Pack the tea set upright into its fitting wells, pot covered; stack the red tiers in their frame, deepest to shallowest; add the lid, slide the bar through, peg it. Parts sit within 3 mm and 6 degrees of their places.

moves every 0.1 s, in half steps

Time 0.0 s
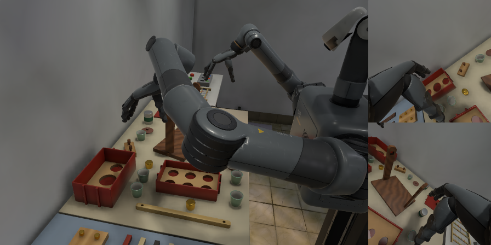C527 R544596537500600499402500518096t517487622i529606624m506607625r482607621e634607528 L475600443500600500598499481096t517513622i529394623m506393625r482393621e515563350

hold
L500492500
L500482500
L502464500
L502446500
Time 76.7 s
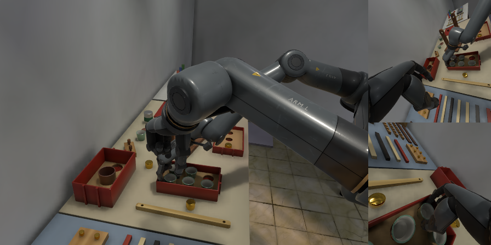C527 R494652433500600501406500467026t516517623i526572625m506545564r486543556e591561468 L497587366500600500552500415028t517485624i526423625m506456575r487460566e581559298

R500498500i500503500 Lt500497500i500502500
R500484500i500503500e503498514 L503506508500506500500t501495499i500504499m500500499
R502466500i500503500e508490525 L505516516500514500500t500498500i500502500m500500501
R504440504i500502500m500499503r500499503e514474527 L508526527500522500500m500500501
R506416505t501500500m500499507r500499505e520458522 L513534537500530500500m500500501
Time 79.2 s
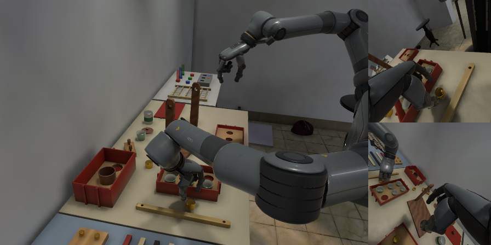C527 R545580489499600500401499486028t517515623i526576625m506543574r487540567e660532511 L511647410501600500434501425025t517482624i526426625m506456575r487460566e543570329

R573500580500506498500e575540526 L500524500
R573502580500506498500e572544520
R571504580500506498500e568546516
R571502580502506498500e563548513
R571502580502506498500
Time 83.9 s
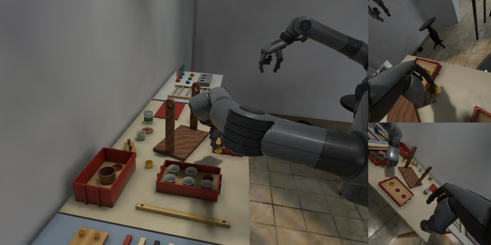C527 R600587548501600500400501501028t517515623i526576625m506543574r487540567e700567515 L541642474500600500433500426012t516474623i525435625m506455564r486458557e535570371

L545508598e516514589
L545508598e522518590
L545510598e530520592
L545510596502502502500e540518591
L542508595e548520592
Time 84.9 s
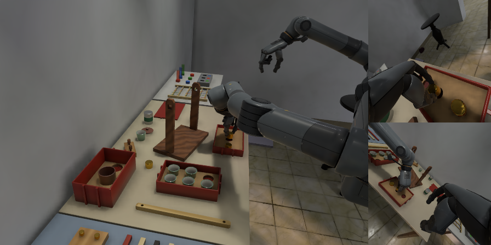C527 R600587549501600500400501501028t517515623i526576625m506543574r487540567e700567515 L559649512500600500432500426012t516474623i525435625m506455563r486458556e552581410

Lt502496499i500504499m500500501r500500502
L500498500m500501503
Lr500501503
Lm500501502
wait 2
L500506500
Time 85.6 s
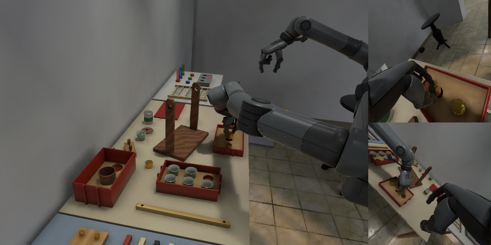C527 R600586548501600500400501501028t517515623i526576625m506543574r487540567e700567515 L558649511499600501432500426012t517474623i525435625m506456567r487459560e552581410

L500512500
L500516500
L498518500
L500518500
L500514500
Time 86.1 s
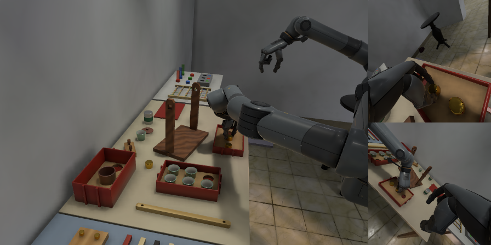C527 R600586549501600500400501501028t517515623i526576625m506543574r487540567e700567515 L558653512500600500432500426012t517474623i525435625m506456567r487459560e553583411

L500508500
hold
hold
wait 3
L500498500t500497500i500503499m500500501
Lt500499500i500501500
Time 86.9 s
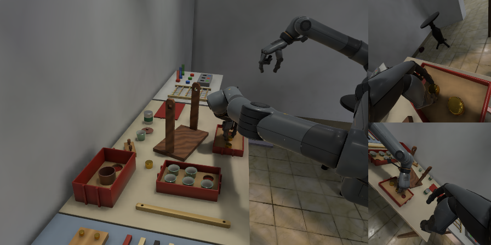C527 R600587549501600500400501501028t517515623i526576625m506543574r487540567e700567515 L558654512499600501432500426013t517475623i525434625m506456567r487459560e553584411

L500498500t500501500i500499500m500500499
Lt500501500i500499500m500500499
Lt500502500i500498500
Lt500502500i500498500
Lt500503500i500497500
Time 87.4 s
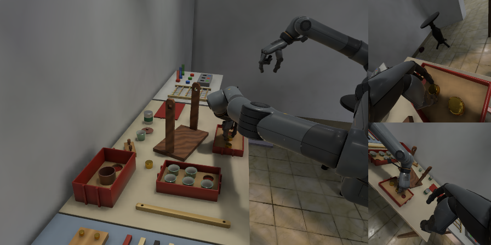C527 R600586549501600500400501501028t517515623i526576625m506543574r487540567e700567515 L558654512499600501432500426016t517477623i525432625m506456566r487459560e553584411

L500498500t500501500i500497500m500500503r500501503
L500486498m500500506r500501505
L497470494t500501500i500498500m500500506r500501505
L494456480500494500500t500504500i500496500m500500505r500500504e477462472
L489448461500486500500e463442449
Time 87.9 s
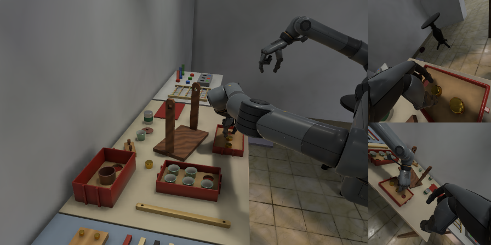C527 R600587549501600500400501501028t517515623i526576625m506543574r487540567e700567515 L558648510499600501434500425020t516479623i526428625m506457573r487460565e550579408

L482454435500480500500m500500502e455432422
L478468414500472498500e456430405
L474476404500468498500e465430399
L469480402498468498500e480432403
L460484409498468498500e494434412
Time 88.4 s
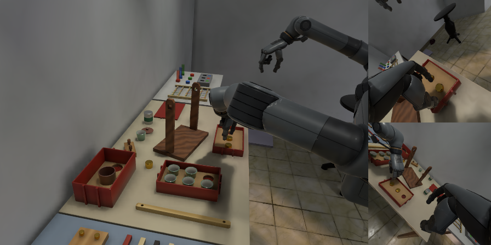C527 R600586548501600500400501501028t517515623i526576625m506543574r487540567e700567515 L551639487499600501456500410024t516482623i526426625m506457575r487459566e540560383

L449486416500466498500
L437490423500466500500
L426494432498468500500
L419498441498468498500e506480453
L415500445498468498500
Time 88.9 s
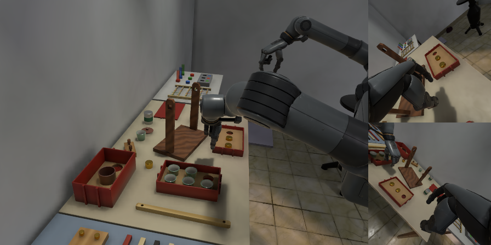C527 R600586548501600500400501501028t517515623i526576625m506543574r487540567e700567515 L532637467500600500487500401024t516482623i526426625m506457575r487459566e541549364

L411500450500468500500
L409504452500468502500
L408508462498468500500e503496492
L403510472498466500500
L402516486500466500500
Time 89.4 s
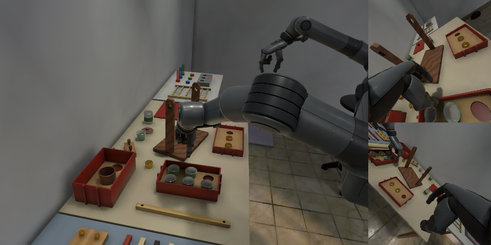C527 R600586548501600500400501501028t517515623i526576625m506543574r487540567e700567515 L507638455501600500518500402024t516482623i526426625m506457575r487459566e541549359

L402522499500466502500
L403526511500466502500
L403526518500468502500e489532561
L410528522500470502500e492538565
L420530523500472502500e495544559
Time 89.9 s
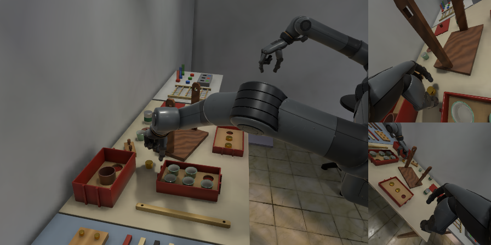C527 R600586548501600500400501501028t517515623i526576625m506543574r487540567e700567515 L480645458501600500548500412024t516482623i526426625m506457575r487459566e538558371

L445532517500480502500e496542543
L475530508e498528524
L492520503500498502500e501512512
Le500504504
hold
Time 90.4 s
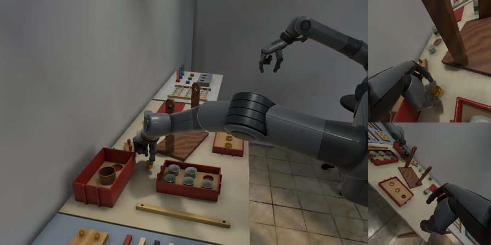C527 R600586548501600500400501501028t517515623i526576625m506543574r487540567e700567515 L472651460500600500556500417024t516482623i526426625m506457575r487459566e538565378

hold
hold
L500508500
L500518500t501496500i500503500
L500522500t500491500i499509500
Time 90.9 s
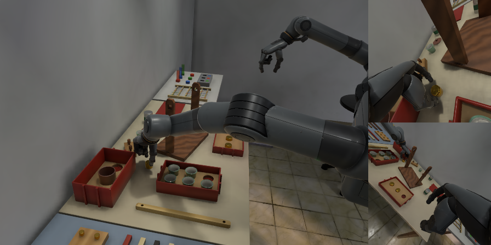C527 R600586548501600500400501501028t517515623i526576625m506543574r487540567e700567515 L472653460500600500556500417023t517481623i526426625m506457575r487459566e537566378

L500520500t500496500i499505500
L502512500t500495499i499505499m500500499r500500499
L500504500502500502500t500499500i500503500m500499500r500500501
Lt500497500i499505500
L500498500500500500500t500499500i500502500m500500501r500500501
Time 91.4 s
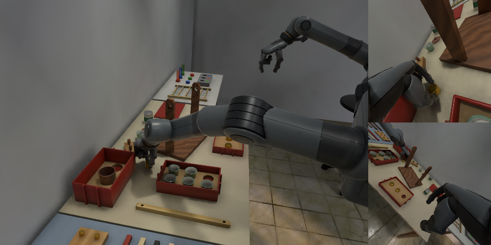C527 R600586548501600500400501501028t517515623i526576625m506543574r487540567e700567515 L472656461499600501556501417014t517475623i525433625m506456574r487460567e537567379

Lt501495499i500505498m500500498r500500498
Lt501491498i499508497m500500497r500500497
Lt501491498r500500497
Lt501490498i499509498m500500497r500500497
Lm500500497r500500497
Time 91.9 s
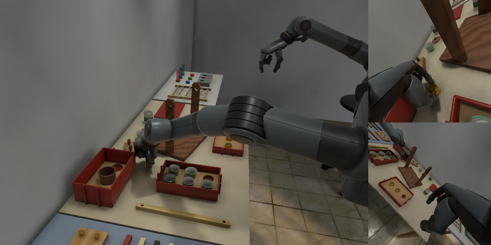C527 R600586548501600500400501501028t517515623i526576625m506543574r487540567e700567515 L472656461500600501556501417012t516474623i525435624m506456571r487459563e537568379

Lm500500497r500500497
L500492500i499509497m500500497r500500497
L502476500
L510454497m500500497r500499497e507460493
L524432496500502500500
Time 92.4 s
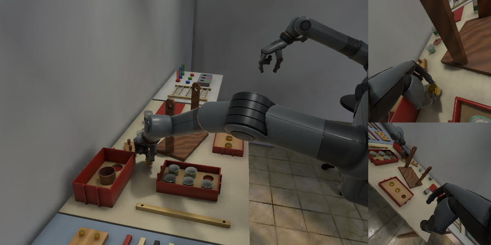C527 R600587548501600500400501501028t517515623i526576625m506543574r487540567e700567515 L473651460500600501556501417012t516474623i525435624m506456567r487459559e538563378

L546428496500508500500t503490498m500500497r500499498
L574442494500518500500
L590460492500526498500m500499498r500499499
L598472493498526498500e519450464
L602480501498526498500e522452478
